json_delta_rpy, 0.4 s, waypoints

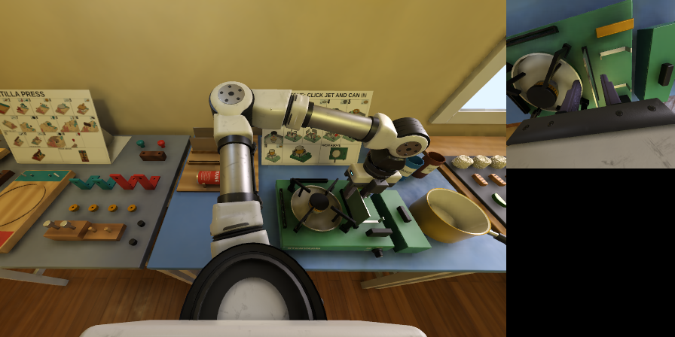R 521 -313 117, 0 -1 -100, -1 -100 1, 36. Base. Head 0 50. Camera 247 0 567, 64 0 -77, 0 -100 0

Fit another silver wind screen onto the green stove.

{"arm": {"position": {"x": 14.9, "y": 24.2, "z": 49.7}, "rotation": {"roll": 0.0, "pitch": -0.5, "yaw": -5.7}}, "base": {"forward": -0.1, "left": 0.0, "turn_left": 0.0}}
